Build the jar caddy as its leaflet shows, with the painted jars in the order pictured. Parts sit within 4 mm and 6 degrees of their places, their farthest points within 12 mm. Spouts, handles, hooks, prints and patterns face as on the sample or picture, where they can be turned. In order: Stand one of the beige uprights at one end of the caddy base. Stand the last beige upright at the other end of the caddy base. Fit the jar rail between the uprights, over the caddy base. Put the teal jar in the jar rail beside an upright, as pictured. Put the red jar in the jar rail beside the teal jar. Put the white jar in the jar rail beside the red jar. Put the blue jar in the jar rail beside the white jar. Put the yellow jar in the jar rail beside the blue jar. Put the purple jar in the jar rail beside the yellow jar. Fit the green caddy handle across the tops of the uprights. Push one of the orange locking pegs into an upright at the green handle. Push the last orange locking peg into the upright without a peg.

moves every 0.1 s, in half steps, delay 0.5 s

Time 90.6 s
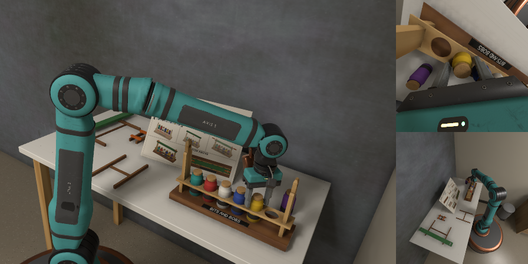C526 R561658450500600500403500475056

R614492558483480494500
R621518562481478493500
R612540558481478493500
R596562548483482494500
R568570535489486495500
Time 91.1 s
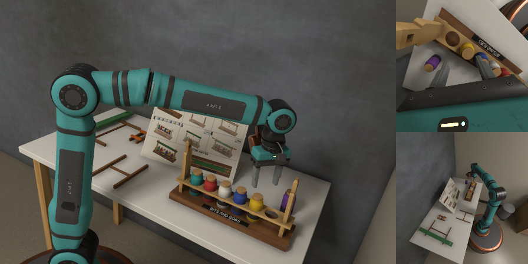C526 R567639453502600497404501472063

R539568520493492496500
R516548510
R503526503
hold
hold
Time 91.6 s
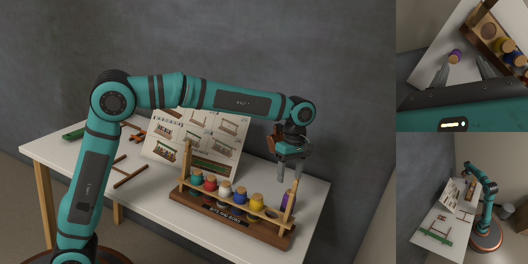C526 R592645466507598483409499458063

hold
R496514499502500499500
R496532499
R496550499
R496554499
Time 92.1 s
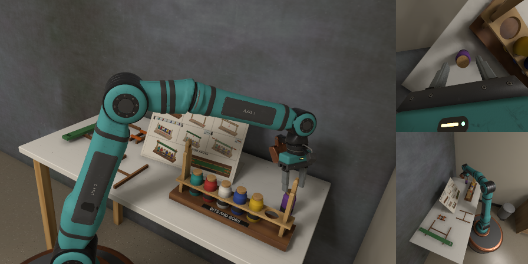C526 R596653468509598481411499455063

R496548499
R496536499
R498520500
hold
hold
